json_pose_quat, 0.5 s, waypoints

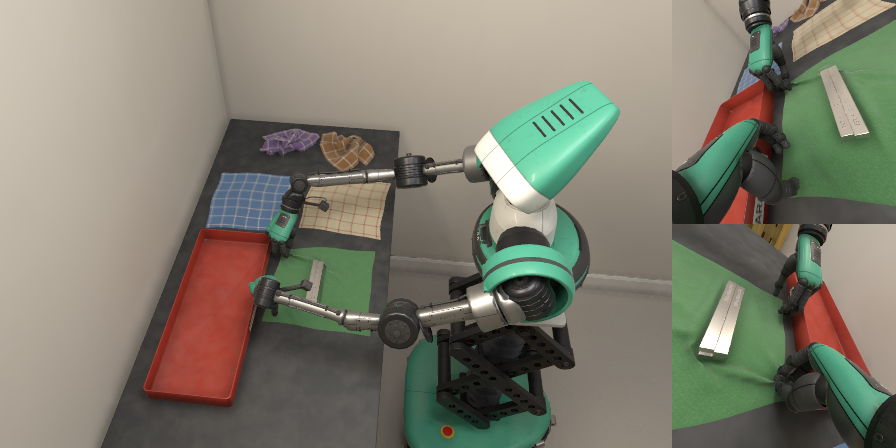R 648 -98 865, 0 0 -100, 42 91 0, 0, tips 17 46 122, 24 56 125, 3 51 123, -10 43 56, -22 42 51. L 648 102 875, -1 0 -100, -36 93 1, 45, tips 15 -17 124, 24 -77 125, 6 -77 125, -10 -40 66, -21 -39 60. Base. Camera 352 1015 2229, 9 -67 -74, -99 -12 0
{"right": {"position": [0.648, -0.098, 0.865], "rotation": [0.001, 0.214, 0.977, 0.001], "gripper": 0.000, "thumb": [0.017, 0.046, 0.122], "index": [0.024, 0.056, 0.125], "middle": [0.003, 0.051, 0.123], "ring": [-0.010, 0.043, 0.056], "little": [-0.022, 0.042, 0.051]}, "left": {"position": [0.648, 0.102, 0.875], "rotation": [0.003, 0.182, -0.983, -0.002], "gripper": 0.045, "thumb": [0.015, -0.017, 0.124], "index": [0.024, -0.077, 0.125], "middle": [0.006, -0.077, 0.125], "ring": [-0.010, -0.040, 0.066], "little": [-0.021, -0.039, 0.060]}, "base": [0.000, 0.000, 0.000]}

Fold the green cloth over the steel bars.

{"right": {"position": [0.648, -0.098, 0.862], "rotation": [0.000, 0.214, 0.977, 0.000], "thumb": [0.019, 0.070, 0.109], "index": [0.020, 0.040, 0.118], "middle": [0.005, 0.041, 0.117], "little": [-0.022, 0.042, 0.050]}, "left": {"position": [0.647, 0.101, 0.873], "rotation": [0.003, 0.175, -0.985, -0.002], "gripper": 0.054, "thumb": [0.015, -0.012, 0.124], "index": [0.024, -0.081, 0.125], "middle": [0.006, -0.082, 0.125], "ring": [-0.010, -0.040, 0.065], "little": [-0.021, -0.039, 0.059]}}
